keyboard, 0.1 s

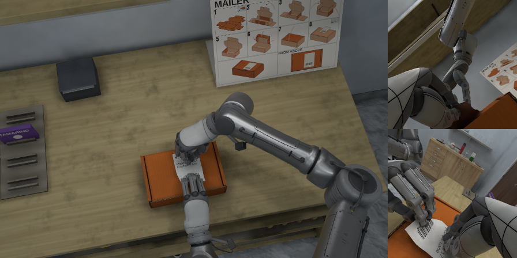R -17 1201 443, -11 98 -13, -97 -14 -21, 0, tips 18 44 134, 25 55 135, 7 54 135, -12 55 131. L -6 1197 374, -20 43 88, 3 90 -44, 0, tips 18 -48 133, 24 -59 135, 7 -59 134, -11 -52 130. Base. Camera 1298, 0 91 41, 100 0 0

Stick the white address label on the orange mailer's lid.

R> d1 f5 L> thumb 0 1 0
